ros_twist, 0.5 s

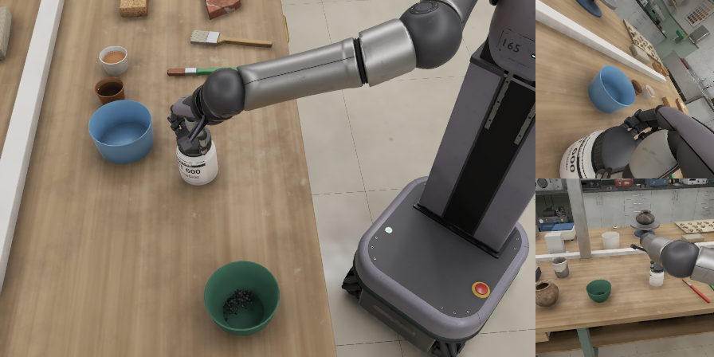R 543 -380 100, 1 -1 -100, -12 -99 1, 52, tips 13 7 104, 19 70 105, 3 72 104, -11 68 102. Camera 959 157 865, -46 -39 -80, -65 76 -1

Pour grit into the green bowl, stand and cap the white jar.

twist: {linear: {x: 0.000, y: 0.000, z: 0.000}, angular: {x: 0.00, y: 0.00, z: 0.00}}
gripper: {position: 0.038}
thumb: {thumb_x: 0.000, thumb_y: 0.000, thumb_z: 0.000}
index: {index_x: 0.000, index_y: 0.000, index_z: 0.000}
middle: {middle_x: 0.000, middle_y: 0.000, middle_z: 0.000}
ring: {ring_x: 0.000, ring_y: 0.000, ring_z: 0.000}
